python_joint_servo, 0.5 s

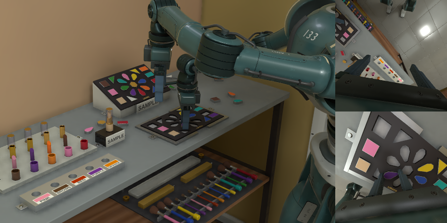R joints 29 55 -45 101 -121 86 26, 416 -325 862, 1 1 -100, 13 -99 -1, 38. L joints 102 14 -92 82 -78 92 -112, 481 17 1125, 0 0 -100, 0 100 0, 110. Torso joints 479. Base. Camera 400 1348 1672, 4 -91 -42, -100 -6 3
right.servo_j([0.514, 0.967, -0.778, 1.761, -2.109, 1.504, 0.445])
right.gripper.move(0.038)
left.servo_j([1.782, 0.250, -1.612, 1.432, -1.370, 1.611, -1.959])
left.gripper.move(0.110)
torso.move(0.479)
base.move(0.000, 0.000, 0.000)

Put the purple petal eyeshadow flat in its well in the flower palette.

right.servo_j([0.521, 0.980, -0.769, 1.780, -2.094, 1.520, 0.450])
